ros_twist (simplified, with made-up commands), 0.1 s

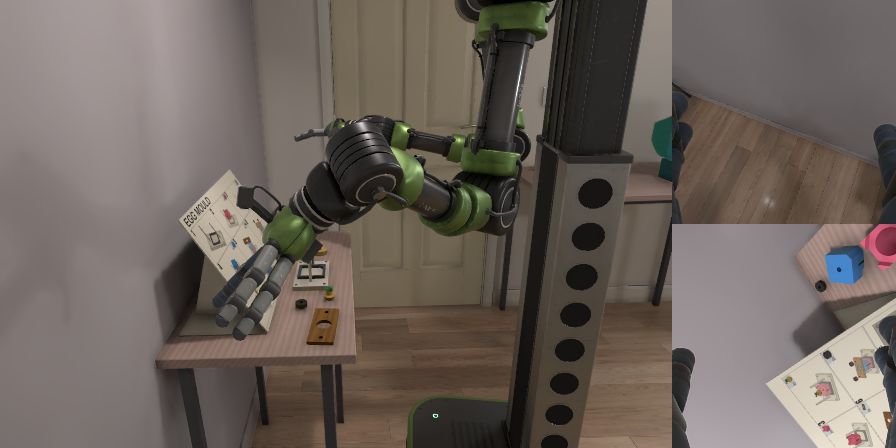R 545 -267 1078, 81 -5 -59, -51 44 -74, 126, tips 0 -75 146, 12 74 147, -12 74 147. L 456 610 1085, 56 56 -61, 48 -82 -30, 126, tips 0 75 145, 12 -74 147, -12 -74 147. Camera 243 1057 1362, 16 -92 -35, -99 -16 -4

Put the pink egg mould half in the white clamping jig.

right_twist: {linear: {x: -0.080, y: -0.022, z: -0.130}, angular: {x: 0.31, y: 0.36, z: -0.35}}
right_gripper: {position: 0.126}
right_thumb: {thumb_x: 0.000, thumb_y: 0.000, thumb_z: 0.000}
right_index: {index_x: 0.000, index_y: 0.000, index_z: 0.000}
right_middle: {middle_x: 0.000, middle_y: 0.000, middle_z: 0.000}
left_twist: {linear: {x: 0.000, y: 0.000, z: 0.000}, angular: {x: 0.00, y: 0.00, z: 0.00}}
left_gripper: {position: 0.126}
left_thumb: {thumb_x: 0.000, thumb_y: 0.000, thumb_z: 0.000}
left_index: {index_x: 0.000, index_y: 0.000, index_z: 0.000}
left_middle: {middle_x: 0.000, middle_y: 0.000, middle_z: 0.000}
